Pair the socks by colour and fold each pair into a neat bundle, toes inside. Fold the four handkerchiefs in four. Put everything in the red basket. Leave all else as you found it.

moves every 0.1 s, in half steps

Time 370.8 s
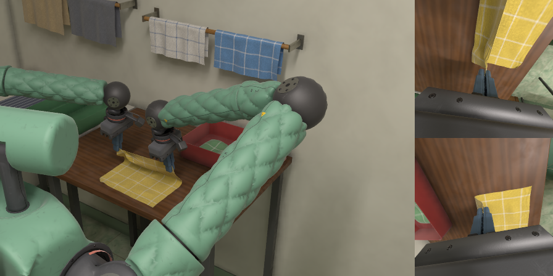C529 R468711567512598519446522418002e546608475 L421710596492598516446510417002e300643582

R483508463521500485500 L481506460515502497500
R482510461519500486500 L481510460511502495500
R482514461519500486500 L480514458510502493500
R483518463519500489500e468482513 L479518461510502493500
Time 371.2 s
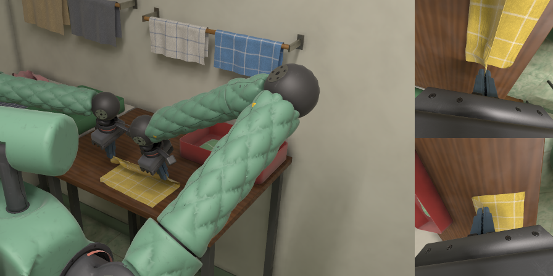C529 R465714559522592533450539423002e541601475 L417713588496597525445519419002e294646580

R483520466519500489500 L483522463511502495500
R485520469519500489500 L484522467511502495500e483514493
R487520472518500487500 L486522471508502494500
R488518477515500489500 L488520474506502495500
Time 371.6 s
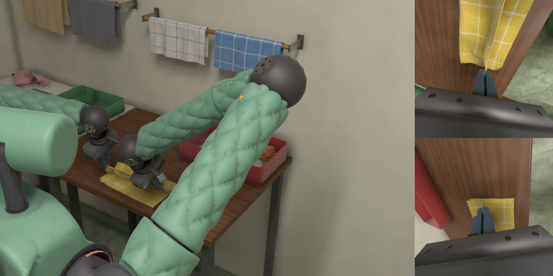C529 R462718554528586543453551428002e534597478 L413717582500595532445527421002e289649578

R489516478511500492500 L488520477506500495500
R492516481511500495500 L490518480506500498500
R493514483509500496500 L492518481505500496500
R493514483508500494500 L494518482505502496500
